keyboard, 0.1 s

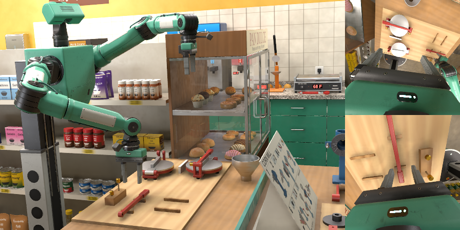R -182 542 1630, -2 100 -7, -95 0 31, 50. L 69 163 1959, 0 100 0, -25 0 -97, 110. Camera 651, -1 18 98, 100 5 0

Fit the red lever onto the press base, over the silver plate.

R> a4 f1 s22 i1 e1
